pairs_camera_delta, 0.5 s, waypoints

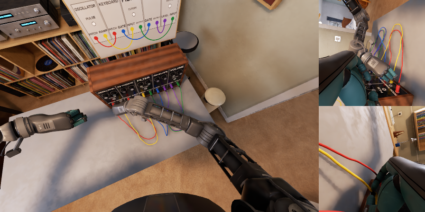R -225 10 652, -21 -20 96, -93 34 -14, 6, tips 17 30 107, 18 59 108, 6 43 69, -10 40 62. L -346 37 458, 4 -33 94, -100 -5 3, 14, tips 17 -27 107, 17 -67 108, 6 -43 75, -10 -40 66. Base. Head -5 68. Camera 1516, 0 -37 -93

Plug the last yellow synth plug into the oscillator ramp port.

R: position x=+0 y=+4 z=-1 rotation rx=-0.6 ry=+0.5 rz=-0.2 grip=-6 thumb thumb_x=+0 thumb_y=+7 thumb_z=+0 index index_x=+0 index_y=-8 index_z=+0 middle middle_x=+0 middle_y=+1 middle_z=+5 ring ring_x=+0 ring_y=+0 ring_z=+5 | L: position x=+0 y=+1 z=+0 grip=+1 thumb thumb_x=-1 thumb_y=+0 thumb_z=-1 index index_x=-1 index_y=+1 index_z=+0 middle middle_x=+0 middle_y=+0 middle_z=+0 ring ring_x=+0 ring_y=+0 ring_z=-1 | base forward=+0 left=+0 turn_left=+0.0
